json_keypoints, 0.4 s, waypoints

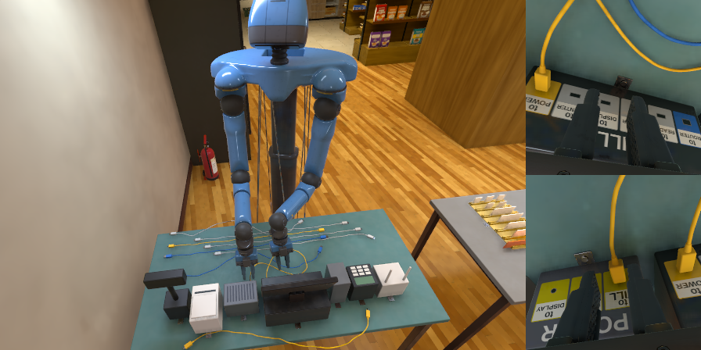R 606 -63 78, 36 11 -93, -27 96 0, 28. L 542 84 95, 34 15 -93, -40 92 0, 28. Base. Camera 1207 168 1195, -75 -17 -64, -19 98 -5
{"right": {"points": [562.7, -76.2, 189.0, 612.4, -86.7, 77.6, 599.2, -40.2, 77.8]}, "left": {"points": [500.7, 65.4, 206.6, 532.1, 105.9, 95.4, 551.5, 61.6, 95.3]}, "base": [0.0, 0.0, 0.000]}

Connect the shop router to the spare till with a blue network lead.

{"right": {"points": [531.5, -155.9, 199.4, 574.8, -182.9, 88.1, 577.9, -134.7, 88.1]}, "left": {"points": [492.5, 65.6, 201.4, 504.3, 115.3, 90.1, 540.5, 83.2, 90.1]}, "base": [-0.3, 0.0, 0.000]}
